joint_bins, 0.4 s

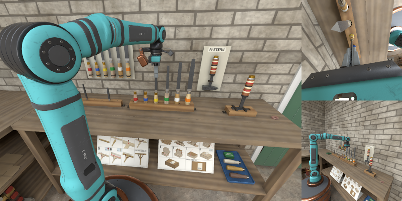R joints 47 -3 97 0 86 -113, 445 -412 236, 0 0 -100, -91 41 0, 4. Camera -296 -140 507, 83 -26 -49, -31 -95 -1

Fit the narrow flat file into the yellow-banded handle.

128 128 133 128 122 127 0
